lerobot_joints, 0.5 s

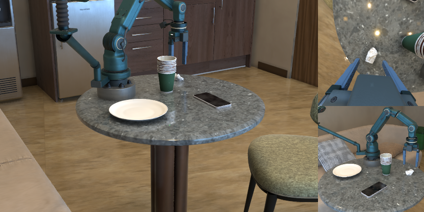R joints -60 30 92 0 58 90, 188 248 74, 0 -1 -100, -50 -87 1, 70. Camera 557 -1497 552, -23 91 -35, 97 25 0
{"j1.pos": -60.3, "j2.pos": 30.1, "j3.pos": 92.3, "j4.pos": 0.0, "j5.pos": 57.9, "j6.pos": 90.3, "grip.pos": 88}

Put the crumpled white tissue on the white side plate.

{"j1.pos": -60.1, "j2.pos": 31.8, "j3.pos": 94.6, "j4.pos": -0.1, "j5.pos": 53.7, "j6.pos": 90.5, "grip.pos": 88}
